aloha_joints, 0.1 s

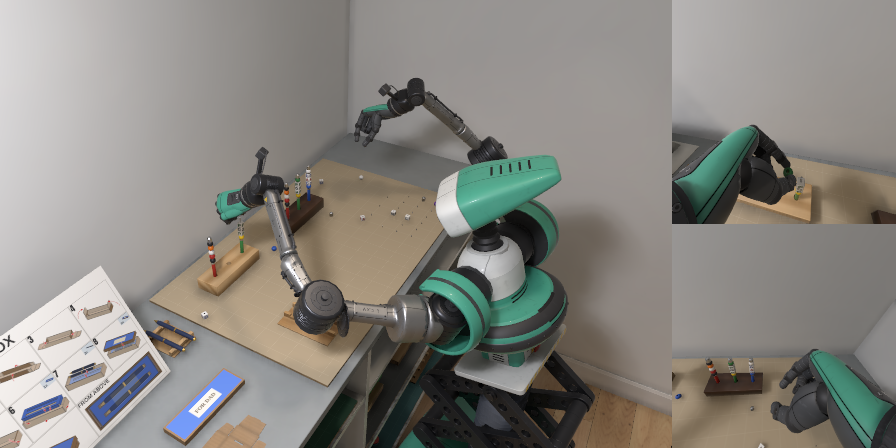R joints 122 44 -59 88 78 -92 68, 610 -154 273, 13 45 -88, 96 -27 0, 11, tips 15 29 124, 15 66 126, 6 43 74, -10 40 66, -21 39 60. L joints 127 52 -83 80 73 -75 80, 708 278 197, 34 -41 -85, -77 -64 0, 3, tips 15 -33 124, 16 -58 126, 7 -44 65, -10 -43 58, -22 -41 53. Torso joints 122. Base. Camera -311 1120 1092, 51 -63 -58, -78 -63 1
[2.218, 0.900, -1.449, 1.402, 1.269, -1.302, 1.395, 0.03, 0.015, -0.033, 0.124, 0.016, -0.058, 0.126, 0.007, -0.044, 0.065, -0.010, -0.043, 0.058, -0.022, -0.041, 0.053, 2.132, 0.760, -1.027, 1.544, 1.360, -1.600, 1.188, 0.11, 0.015, 0.029, 0.124, 0.015, 0.066, 0.126, 0.006, 0.043, 0.074, -0.010, 0.040, 0.066, -0.021, 0.039, 0.060, 0.122, 0.000, 0.000, 0.000]

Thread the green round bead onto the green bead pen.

[2.219, 0.927, -1.441, 1.419, 1.279, -1.312, 1.378, 0.00, 0.016, -0.041, 0.122, 0.017, -0.051, 0.124, 0.006, -0.044, 0.065, -0.011, -0.043, 0.058, -0.021, -0.041, 0.053, 2.132, 0.760, -1.027, 1.543, 1.360, -1.600, 1.188, 0.11, 0.015, 0.029, 0.124, 0.015, 0.066, 0.126, 0.006, 0.043, 0.074, -0.010, 0.040, 0.066, -0.021, 0.039, 0.060, 0.122, 0.000, 0.000, 0.000]
